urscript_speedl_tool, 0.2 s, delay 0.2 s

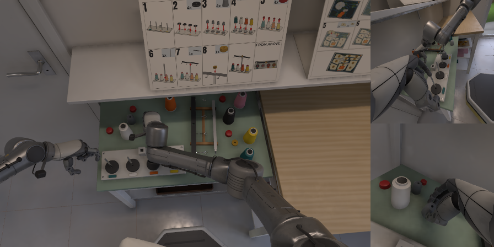R -168 1112 476, -20 98 -1, -8 0 100, 25, tips 15 30 134, 26 70 135, 7 71 135, -11 44 65. L -352 981 276, 22 94 -26, -77 0 -64, 39, tips 13 -13 128, 16 -89 129, 7 -47 80, -11 -44 71. Base. Camera 1884, 0 91 41, 100 0 0

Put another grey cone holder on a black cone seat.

speedl(in_tool([0.083, -0.117, -0.142, 0.04, 0.00, 0.01]), a=5) # right
rq_move(231) # right
set_thumb([0.000, 0.000, 0.000]) # right
set_index([0.000, 0.000, 0.000]) # right
set_middle([0.000, 0.000, 0.000]) # right
set_ring([0.000, 0.001, -0.010]) # right
speedl(in_tool([0.000, 0.000, 0.000, 0.00, 0.00, 0.00]), a=5) # left
rq_move(158) # left
set_thumb([0.000, 0.000, 0.000]) # left
set_index([0.000, 0.000, 0.000]) # left
set_middle([0.000, 0.000, 0.000]) # left
set_ring([0.000, 0.000, 0.000]) # left
set_base([0.000, 0.000, 0.00])
